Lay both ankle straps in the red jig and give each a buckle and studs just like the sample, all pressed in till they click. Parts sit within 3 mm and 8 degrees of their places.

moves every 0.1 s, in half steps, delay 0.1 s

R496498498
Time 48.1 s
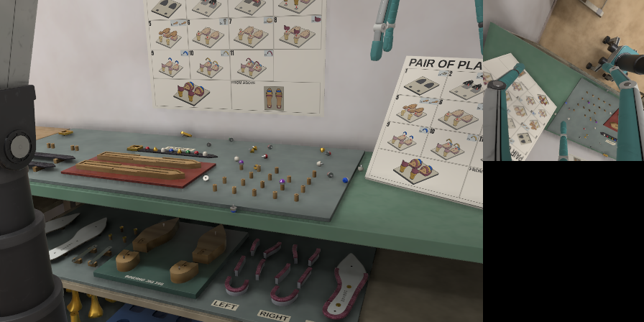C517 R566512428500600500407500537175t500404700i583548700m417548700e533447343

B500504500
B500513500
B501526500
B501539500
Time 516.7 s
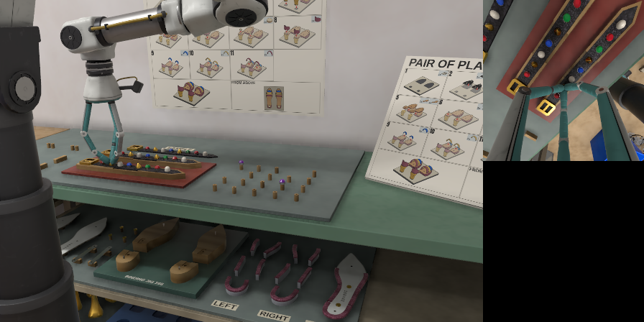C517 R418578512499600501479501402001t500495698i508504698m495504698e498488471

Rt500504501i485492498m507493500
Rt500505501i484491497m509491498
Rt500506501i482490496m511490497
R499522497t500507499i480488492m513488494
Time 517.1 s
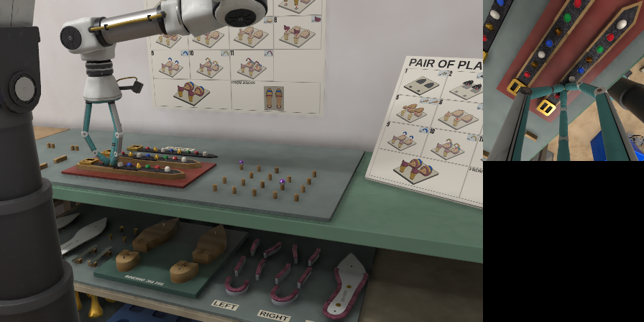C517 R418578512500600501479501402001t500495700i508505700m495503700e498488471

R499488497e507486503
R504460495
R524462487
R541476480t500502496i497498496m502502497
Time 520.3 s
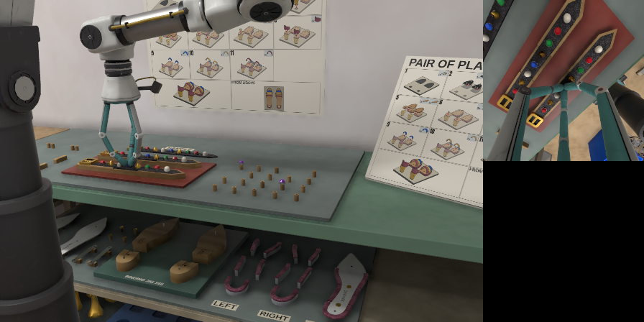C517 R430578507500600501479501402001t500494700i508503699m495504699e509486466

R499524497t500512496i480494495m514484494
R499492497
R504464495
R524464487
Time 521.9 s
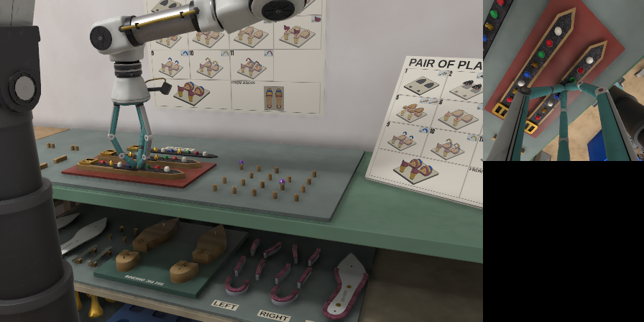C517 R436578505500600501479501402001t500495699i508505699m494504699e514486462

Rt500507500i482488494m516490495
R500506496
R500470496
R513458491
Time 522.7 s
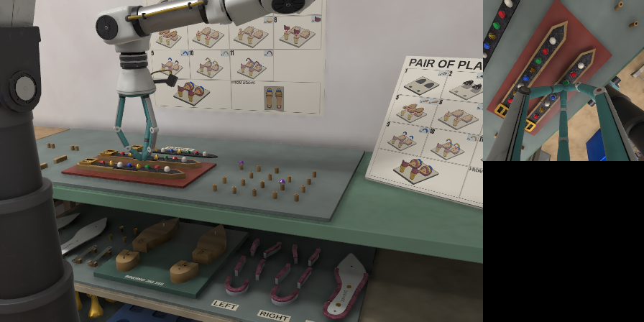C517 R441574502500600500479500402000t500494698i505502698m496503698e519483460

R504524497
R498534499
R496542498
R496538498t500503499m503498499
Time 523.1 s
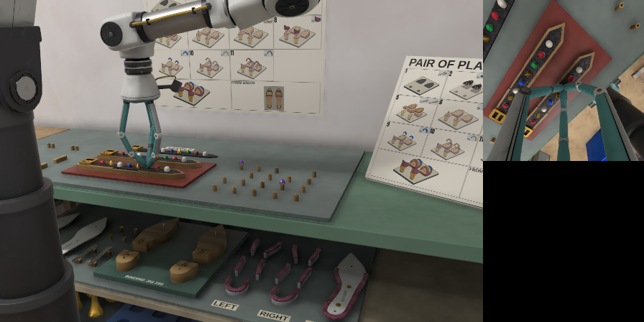C517 R442577502500600500479500402000t500494699i506503699m496503698e520484458

R499538497t500504498i493497498m504496500
Rt500507497i488495496m504494501
Rt500508498i483493496m504492503
Rt500510498i481492495m506489502
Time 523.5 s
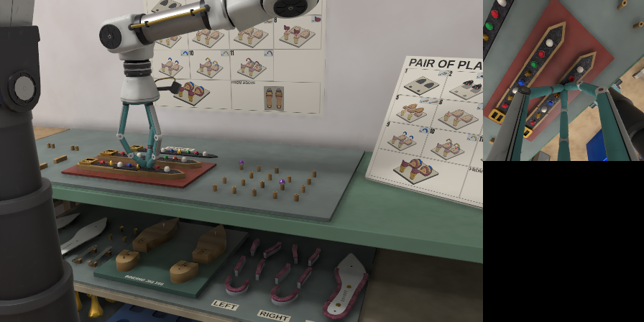C517 R442578502499600501479501402000t500494698i508504699m497504696e519485458

Rt500511498i480493495m507487502
R501526498t500512497i478492493m506486502
R501494498
R506466496
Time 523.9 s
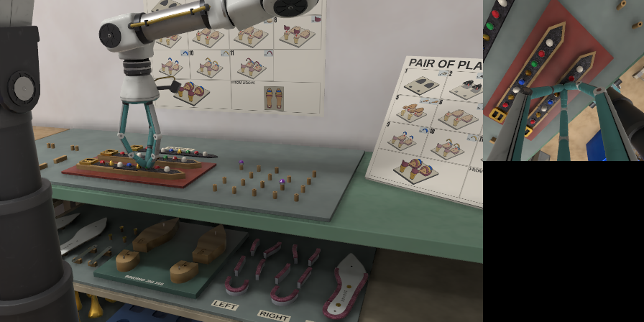C517 R442577502500600501479501402000t500495700i508503701m497503699e519484458

R526468488
R540480482t500502498i499499498m500502496
R537496478m501503496
R523508485m503502496
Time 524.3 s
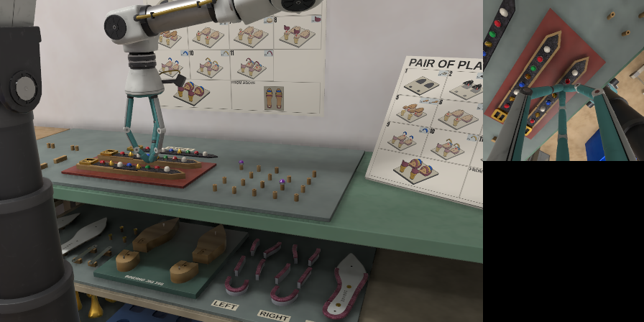C517 R446574500500600500479500402000t500494700i504503700m494502701e523482456

R509520495m504499497
R500530500m504498498
R496540498
R496540498m503498499
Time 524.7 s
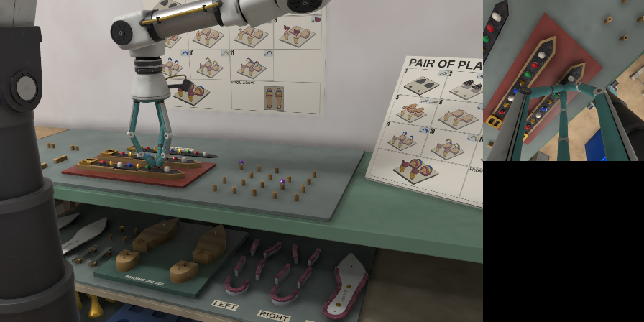C517 R448577500500600500479500402000t500495699i506504699m495504699e525483454

R497538496t500502500i495496498m504496499
Rt500504500i491494497m507494498
Rt500506499i486491495m509491497
Rt500509498i483489495m512489496
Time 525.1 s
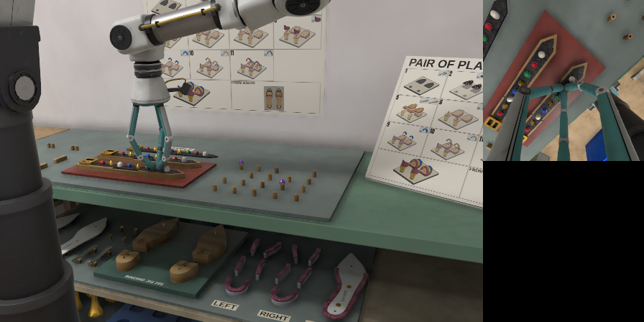C517 R448578500500600501479501402003t500493699i508505698m494504698e524484454

Rt500511497m514487496
Rt500514496i483490496m514486496
R500504496
R500468496e513476502
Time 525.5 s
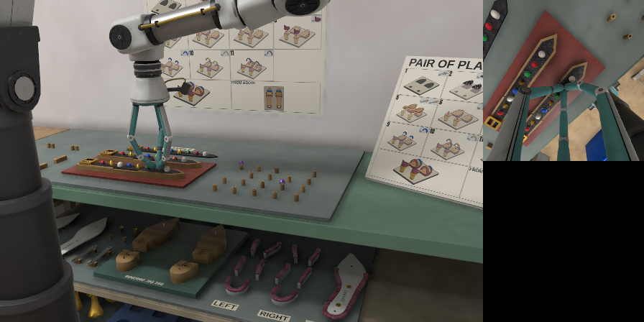C517 R448578500500600501479501402002t500494699i509504699m495503699e524484454

R516460490
R536470482t500501498i494498496m504500496
R540488477t500500499i497498497m503501497
R531504482i498498498m503501497
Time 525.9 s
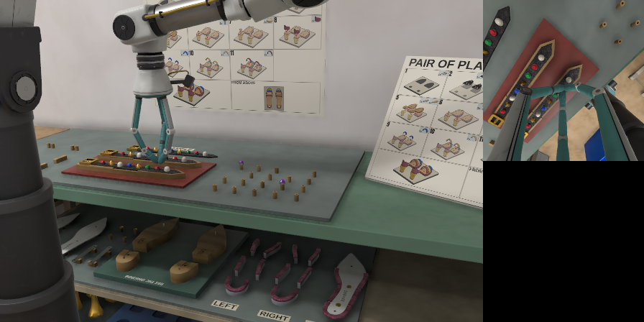C517 R451574498500600500479500402000t500495699i505503699m494502700e526480453

R513514491
R502524496
R498534499i497498499
R497540501
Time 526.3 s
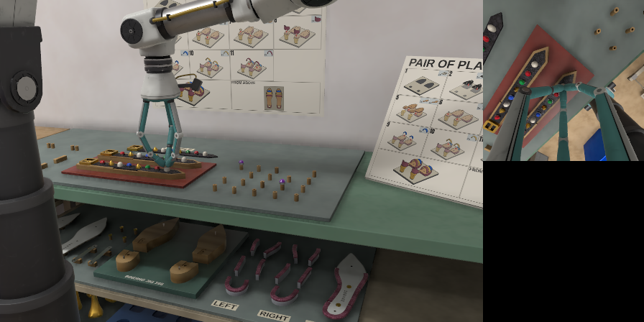C517 R454577497500600500479500402000t500495699i506503699m494503699e529480450

R496536498
R497532496t500501501i494496497m506496498
Rt500500502i490492496m509493497
R498530495t500500503i487489495m512490497
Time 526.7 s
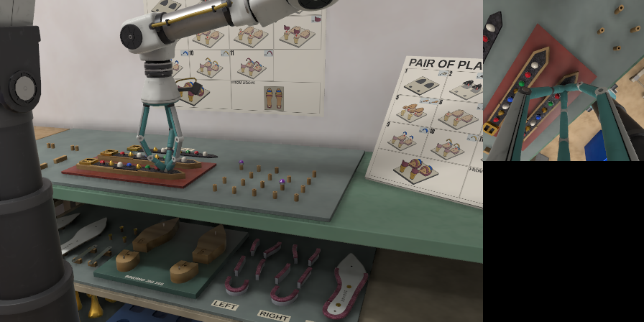C517 R454578498500600501479501402000t500497697i507505698m494505698e529482450

Rt500499504i484486494m515487496
Rt500499504m514486495
R500524496t500501501i488491496m510490496
R501500498t500502499i496498499m502498499
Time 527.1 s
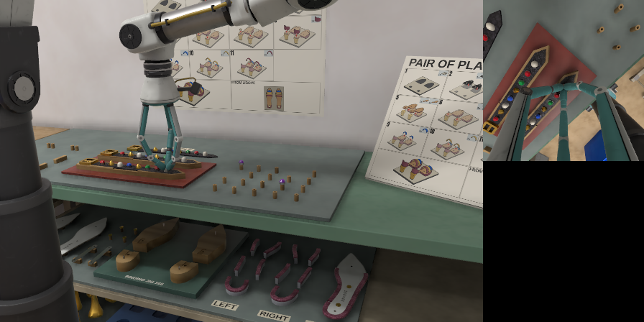C517 R454578497500600501479501402001t500493701i508503699m496503699e528482450

R501472498t500502498i500502500m499502500
R504446497t500501498i501502499m498502499
R510420494t500500498i502502499m498502499
R534404481t500492500i507504500m493503500
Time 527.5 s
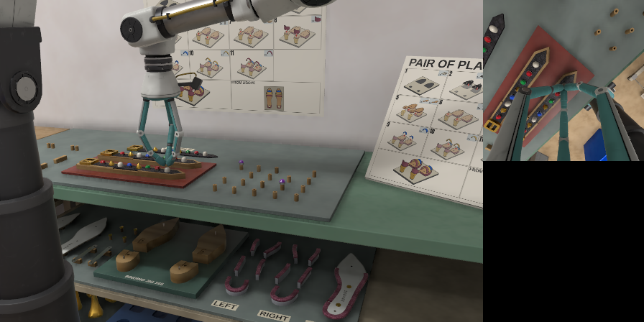C517 R454573497500600500479500402002t500494699i508505698m494504699e529480450

R560400472t500486501i511507501m489506501
R588400460t500483501i515509501m485508501
R608406452t500483500i516509501m485509501
R619414447i510505500m490506500
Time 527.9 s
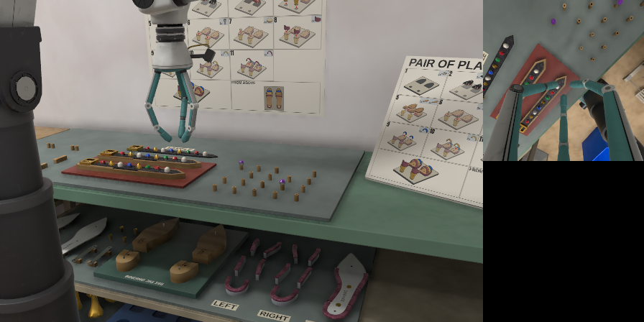C517 R465558493500600501479501402034t500477700i521513699m481512699e538471444

R623426444i503502500
R613440450
R597454456m499500500
R569470467
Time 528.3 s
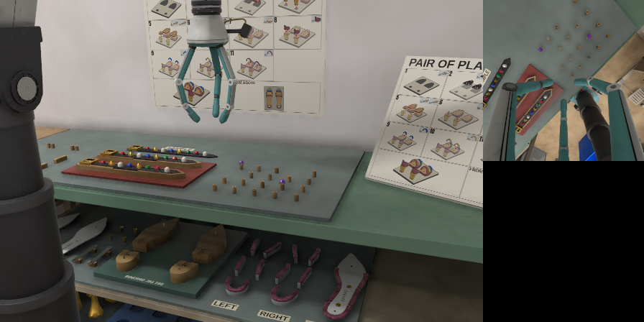C517 R484547485499600501479501402050t500469699i527516699m473516699e549460425

R546480478
R524490487
hold
hold
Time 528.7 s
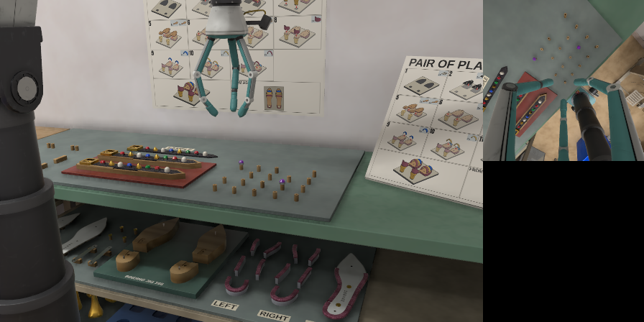C517 R493544482500600500479500402050t500469699i527516699m473516699e552457414

R498498499
hold
hold
hold
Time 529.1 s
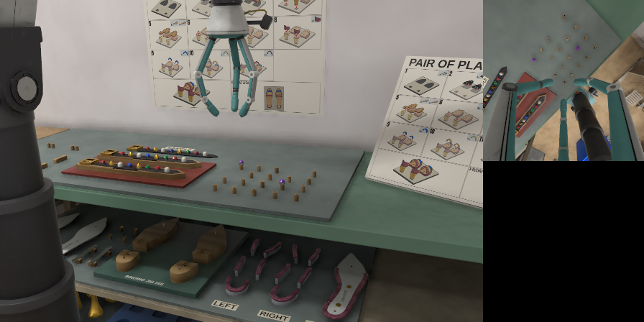C517 R493544482500600500479500402050t500469699i527516699m473516699e552457414

hold
hold
hold
hold
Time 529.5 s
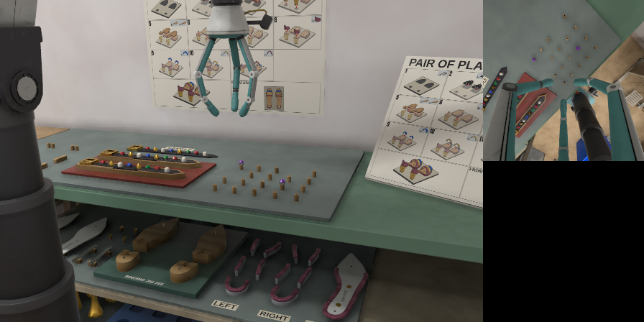C517 R493544482500600500479500402050t500469699i527516699m473516699e552457414

done
